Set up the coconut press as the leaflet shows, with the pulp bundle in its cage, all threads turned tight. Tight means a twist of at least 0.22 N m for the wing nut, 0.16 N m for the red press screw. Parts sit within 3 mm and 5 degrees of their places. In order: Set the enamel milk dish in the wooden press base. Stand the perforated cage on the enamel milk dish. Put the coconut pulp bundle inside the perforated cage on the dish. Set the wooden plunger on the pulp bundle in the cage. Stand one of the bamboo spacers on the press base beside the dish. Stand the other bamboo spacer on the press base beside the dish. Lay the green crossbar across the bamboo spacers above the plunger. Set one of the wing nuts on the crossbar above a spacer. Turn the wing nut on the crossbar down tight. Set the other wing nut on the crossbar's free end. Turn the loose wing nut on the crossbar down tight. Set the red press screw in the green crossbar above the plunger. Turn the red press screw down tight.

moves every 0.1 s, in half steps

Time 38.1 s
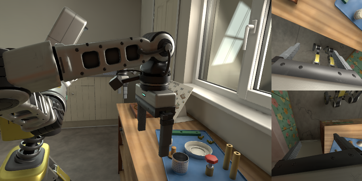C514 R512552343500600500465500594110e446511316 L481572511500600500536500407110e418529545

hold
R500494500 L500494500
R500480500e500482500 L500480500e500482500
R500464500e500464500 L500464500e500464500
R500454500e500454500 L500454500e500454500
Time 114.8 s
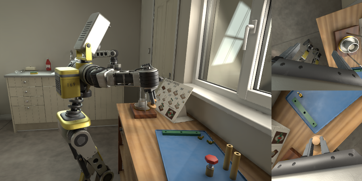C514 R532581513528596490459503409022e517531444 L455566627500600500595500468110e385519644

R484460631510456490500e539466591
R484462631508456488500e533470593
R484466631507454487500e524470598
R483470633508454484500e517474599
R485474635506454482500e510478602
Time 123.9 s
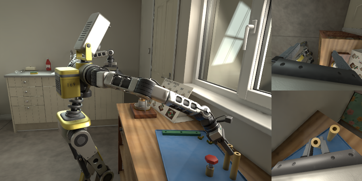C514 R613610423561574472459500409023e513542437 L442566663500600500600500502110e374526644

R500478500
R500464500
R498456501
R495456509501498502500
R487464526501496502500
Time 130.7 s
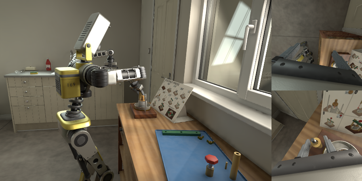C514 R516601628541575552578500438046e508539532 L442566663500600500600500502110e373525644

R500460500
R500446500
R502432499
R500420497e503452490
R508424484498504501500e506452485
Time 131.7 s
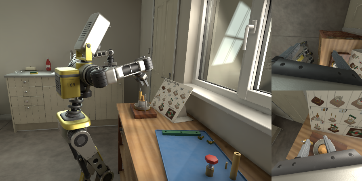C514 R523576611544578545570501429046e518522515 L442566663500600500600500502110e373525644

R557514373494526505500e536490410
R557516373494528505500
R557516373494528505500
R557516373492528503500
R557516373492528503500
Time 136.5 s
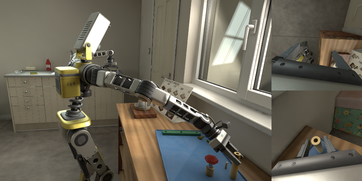C514 R614609407564557449438500422046e514545439 L442566663500600500600500502110e373524644

R500500500500500500460
R500500500500500500476
R500498500
R500484500
R500468500
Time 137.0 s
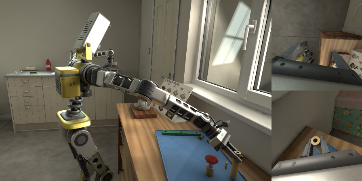C514 R614607407564557449438500422024e514544438 L442566663500600500600500502110e373524644

R500458500
R498454504
R491456520500496503500
R478462543501492504500
R463464573503486508500
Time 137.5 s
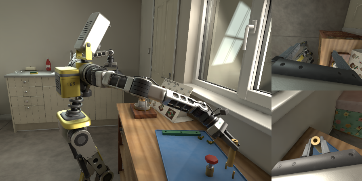C514 R610596414565559452441499419024e508540431 L442566663500600500600500502110e373524644

R452462597503480510500
R444462613504476512500
R441464619504476512500
R439466620504474512500e475508482
R441468621503474510500
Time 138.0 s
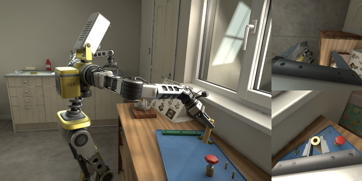C514 R595586444567567469460497408024e498540422 L442566663500600500600500502110e373524644

R439468623503474508500
R439468623503472508500
R438470621505472506500
R438472624505472506500
R438474624504472505500
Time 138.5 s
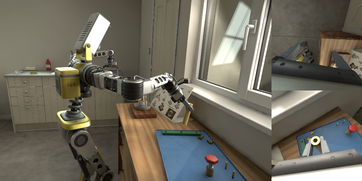C514 R578577477569571488485499401024e499539422 L442566663500600500600500502110e373525644

R439474625504472505500
R439472623502472503500e537478534 Le499500498
R439470623503472500500
R439468623504472499500
R436472622504472499500
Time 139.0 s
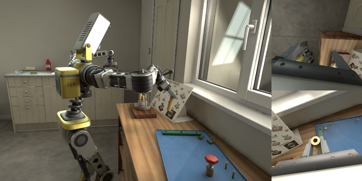C514 R561569510569572508511501401024e509534432 L442566663500600500600500502110e373525644

R438472621503472498500
R439472623503472495500e545464576
R439470623505472493500e540460583
R438470621504472492500
R438472621504474492500
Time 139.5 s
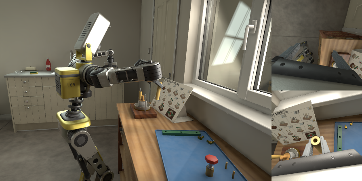C514 R544561543569567528536502407024e521524454 L442566663500600500600500502110e373525644

R438476621504474492500
R438476621504474489500
R440480617504474489500e507474605
R448488602504478489500e499478592
R458494582503482490500
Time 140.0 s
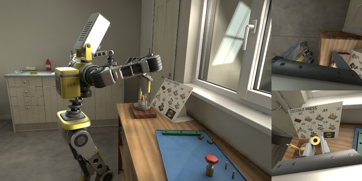C514 R529556573567559545555500417024e525518482 L442566663500600500600500502110e373525644

R471504554502488493500
R484510531502494496500
R494508515
hold
R500500500500498500500
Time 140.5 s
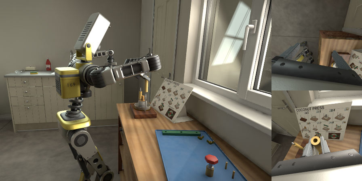C514 R526557579566557548559500419024e524518490 L442566663500600500600500502110e373525644

hold
hold
hold
R499512498
R500524497500500503500
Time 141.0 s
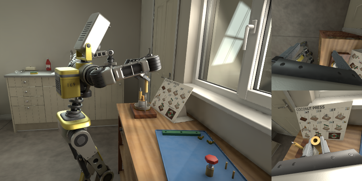C514 R526559579566557549559500420024e524518490 L442566663500600500600500502110e373525644

R500528497
R500528500
R500540500
R500560500
R500580500
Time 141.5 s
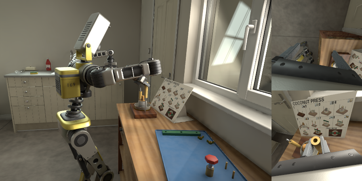C514 R526571579565558549559500420024e526524491 L442566663500600500600500502110e373525644

R500592500
R499598498
R499596498
R500582500e500540516
R500562500
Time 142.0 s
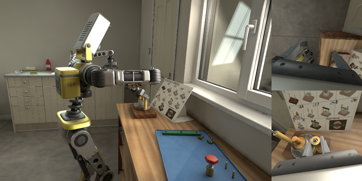C514 R526595579565558549560500420024e527538495 L442566663500600500600500502110e373525644

R498542501
R500528500
hold
R499502498
hold
hold
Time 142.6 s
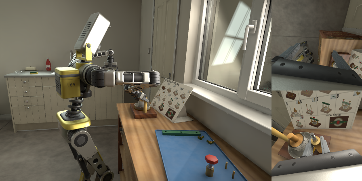C514 R526600579565558549559500420024e526541496 L442566663500600500600500502110e373525644

R500500500500500500534
hold
hold
hold
R500498500
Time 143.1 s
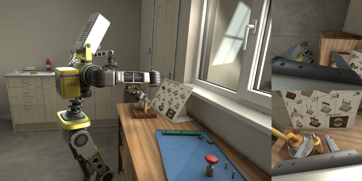C514 R526600579565558549559500420058e526541496 L442566663500600500600500502110e373525644

R500486500
R500468500
R500452500
R502440499
R505428496500502503500
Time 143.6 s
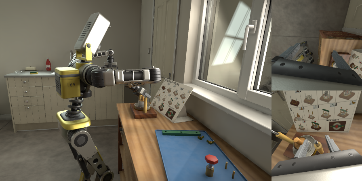C514 R526589578565558549559500420058e527536494 L442566663500600500600500502110e373525644

R511420488499502506500
R525430470497504512500
R541448449496508521500
R560482427494512531500
R573514411493516536500
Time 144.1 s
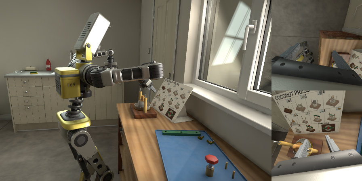C514 R536576565556571542552508415058e527527477 L442566663500600500600500502110e373525644

R576538406491518537500
R575554407491518537500e485516417
R573564409490518536500
R571568410489520532500
R570572411486520531500
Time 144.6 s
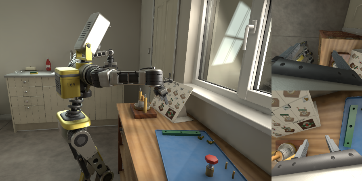C514 R557592541536590526533514407058e523532457 L442566663500600500600500502110e373525644

R568572412486520531500
R568572412486520531500
R567572414485520530500
R566570416486520527500e510520523
R563566419484520525500e513516536
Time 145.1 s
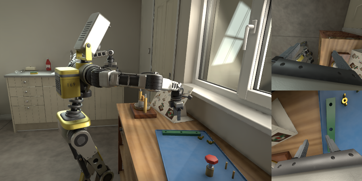C514 R573609520514598511513509401058e524539457 L442566663500600500600500502110e373524644

R557554427486518521500
R548544441488514517500
R533530458490510510500
R520520474494508505500
R511508488497504502500
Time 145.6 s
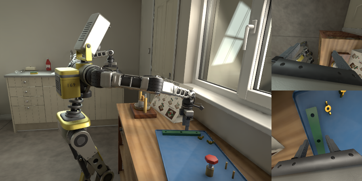C514 R584620505500600501500501400058e526544467 L442566663500600500600500502110e373525644

R505504496
hold
hold
hold
R500508500
R500522500
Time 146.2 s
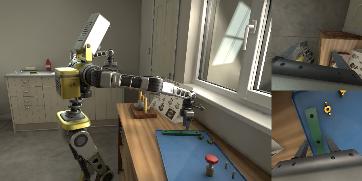C514 R584622505500600500500500400058e526545468 L442566663500600500600500502110e373525644

R500538500
R500546500
R500540500
R500528500
R500514500
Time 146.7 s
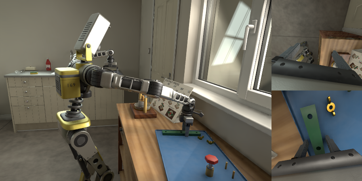C514 R584631505500600500500500400058e526550471 L442566663500600500600500502110e373525644

hold
hold
R500500500499500498460
R500500500500500500460
R500500500500500500460
hold
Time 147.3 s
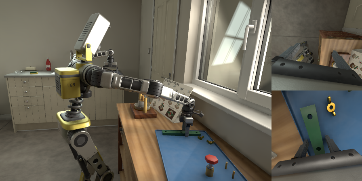C514 R584632505500600500500500400058e526551471 L442566663500600500600500502110e373525644

hold
R500500500500500500460
R500500500500500500490
R500500500500500500490
R500498500500500500490
R500486500
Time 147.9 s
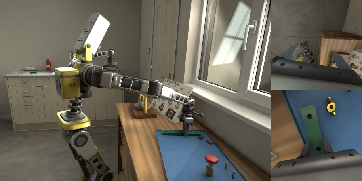C514 R584631505500600500500500400036e526551471 L442566663500600500600500502110e373525644

R500468500
R500440503
R497414505501502502500e502456480
R490394513500506503500e501444482
R483382524498512501500e496442482
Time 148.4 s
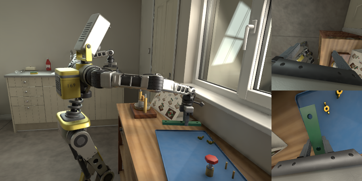C514 R583611507500600500497500400036e526542466 L442566663500600500600500502110e374525644

R473382540500516500500e496446488
R465388549500522500500
R453402563498528501500
R446410576501532502500
R438428585501536502500
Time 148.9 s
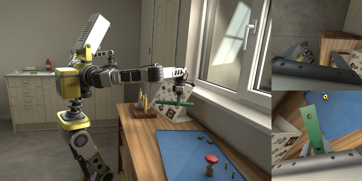C514 R573587521500600500476500403036e526529466 L442566663500600500600500502110e373525644

R434442591500540500500e504466543
R431458596498542501500e501470550
R429468600501544502500e502474560
R426478603501546502500e500480567
R426484603500546500500e496482572
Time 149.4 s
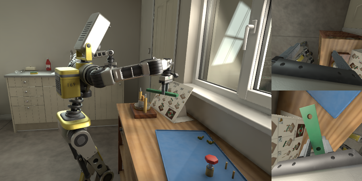C514 R552576550500600499436500423036e526522481 L442566663500600500600500502110e373525644

R426488603500546500500e491486576
R426490603501546502500e486488582
R426494603501546502500e480490585
R427496601500546500500e474492590
R428500599502544499500e470498588
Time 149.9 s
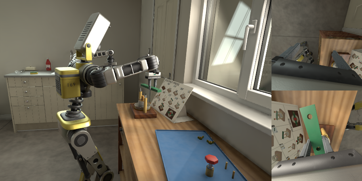C514 R532575577500600499410500456036e522519504 L442566663500600500600500502110e373525644

R431504593503542500500e464498587
R441510580501536502500
R454514565501528502500
R471516541502518499500
R486516521502510499500
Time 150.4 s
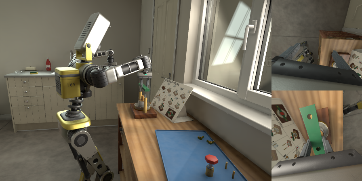C514 R520578595500600499402500482036e513521522 L442566663500600500600500502110e373525644

R495510507
hold
hold
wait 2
R500510500
R497520500
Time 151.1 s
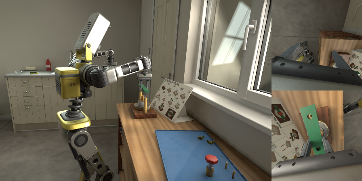C514 R519581595500600500402500482036e513522523 L442566663500600500600500502110e373525644

R499524498
R499522498
R500530500
R500536500
R500530500e501510504
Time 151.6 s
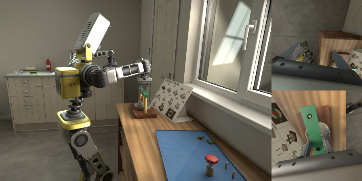C514 R519590595500600499402500482036e514527523 L442566663500600500600500502110e373525644

R498522501e500504503
R498508501
hold
hold
R500500500500500500516
hold
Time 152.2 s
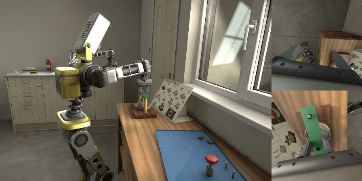C514 R519592595500600499402500482041e514527524 L442566663500600500600500502110e373524644

hold
hold
R500492500
R500478500
R503458498500498500500
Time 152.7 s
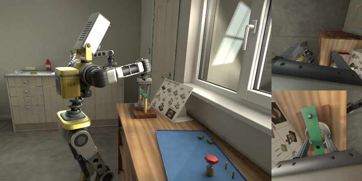C514 R519589595500600500402500482052e514526524 L442566663500600500600500502110e373524644

R508440491500496497500
R523438471501490494500
R546450445500480490500e523464446
R567474421498470488500e533472425
R581500405496464485500e536486407
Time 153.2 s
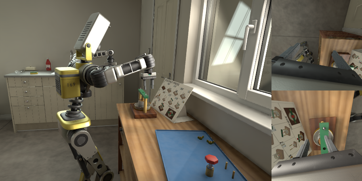C514 R531577581508600500407508465052e518518512 L442566663500600500600500502110e373525644

R584520400495460484500e535500403
R584530400493460482500e529508405
R584538400493462482500e523514407
R584542400492462483500e516516411
R582546401492462483500e511522414
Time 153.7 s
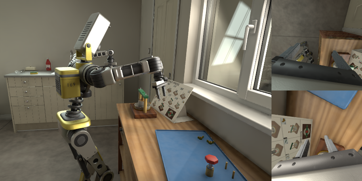C514 R554586554524597500428518433052e525520487 L442566663500600500600500502110e373525644

R582548404491464482500e505520419
R581550405489464483500
R581550405488464484500
R581550402486464483500
R581550402485466481500
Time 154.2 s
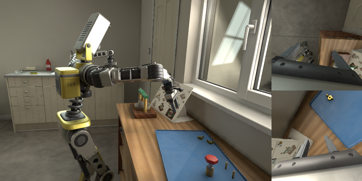C514 R576600528539592501458519411052e526528467 L442566663500600500600500502110e373525644

R581550405485466481500e490524449
R581552405483466482500e490520459
R581550405482466484500e490532462
R579548407482468484500e491540466
R572544414485472484500e494534477
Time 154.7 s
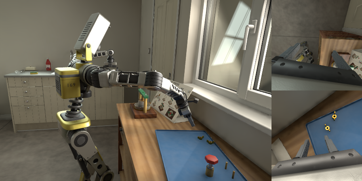C514 R595612505551586501486509401052e523536455 L442566663500600500600500502110e373525644

R561536429486476486500e497520490
R544526447488482489500
R531518465491488492500
R518510481495494497500e500516500
R507504492499498498500e499516496
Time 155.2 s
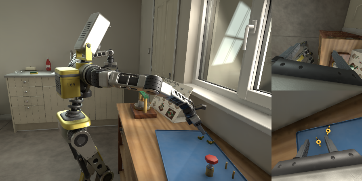C514 R606619492558581501502500400052e523541454 L442566663500600500600500502110e373525644

hold
hold
hold
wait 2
R498498501500510500488
R498498501500520500500
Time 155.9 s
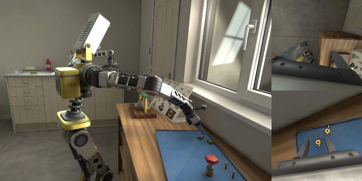C514 R606619491559581500499500400040e522542453 L442566663500600500600500502110e373525644

R500508503500520500500
R498524501500518500500
R498540501
R499548498
R499542498
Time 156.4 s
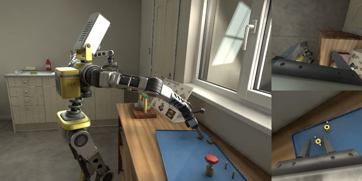C514 R606627492558581492487500401040e524545459 L442566663500600500600500502110e373525644

R500528500
hold
R500504500
hold
hold
R500500500498500501460
